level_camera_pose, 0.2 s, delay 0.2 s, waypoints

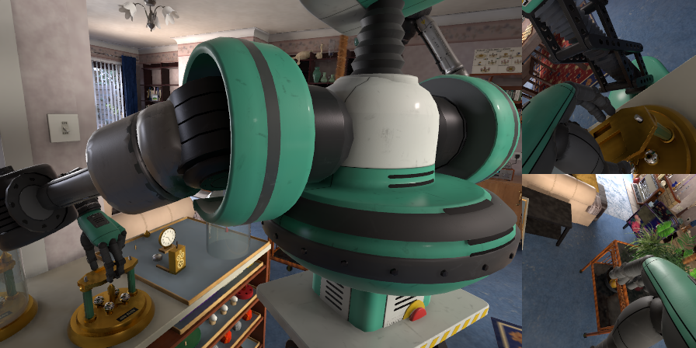R 351 -82 936, 1 100 0, -46 0 89, 96, tips 15 -12 123, 21 106 124, 4 106 125, -13 107 122, -28 104 102. L -356 384 608, 3 100 4, -87 1 49, 59, tips 15 -10 124, 24 -84 125, 6 -84 126, -10 -42 56, -22 -41 51. Base. Camera 1332, 1 22 97, 100 -4 0
R588480484501600500454500589096t500500500i500500500m500500500r500500500l500500500 L411596402503600504413501549059t500500500i500500500m500500500r500500500l500500500 B500500500

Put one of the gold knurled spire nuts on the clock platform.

R588480484501600500455500589096 L411595402503600504413501549067t500504500i500496500m500496500r500503506l500501504
